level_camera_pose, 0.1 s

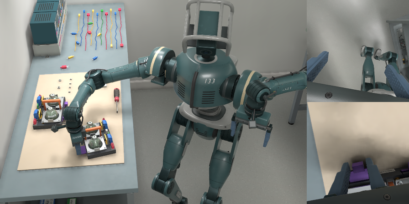R -351 1307 1334, 0 100 0, -30 0 95, 31. L 339 1015 1091, 0 100 0, -88 0 48, 110. Base. Camera 1339, 0 61 79, 100 1 0
R412827584500600500470500595031 L585754523500600500412500548110 B500500500

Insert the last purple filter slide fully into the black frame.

R413827584
